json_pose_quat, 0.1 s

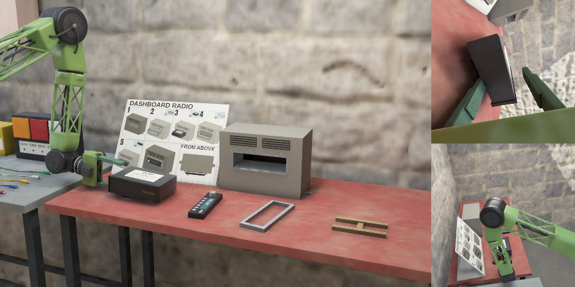R 746 -68 62, 51 -85 -10, 5 -9 99, 75. Base. Camera 138 -1453 550, 57 79 -25, 81 -59 -1
{"arm": {"position": [0.746, -0.068, 0.062], "rotation": [0.645, 0.716, 0.199, 0.180], "gripper": 0.075}, "base": [0.000, 0.000, 0.000]}

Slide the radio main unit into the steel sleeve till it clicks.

{"arm": {"position": [0.748, -0.072, 0.063], "gripper": 0.035}}
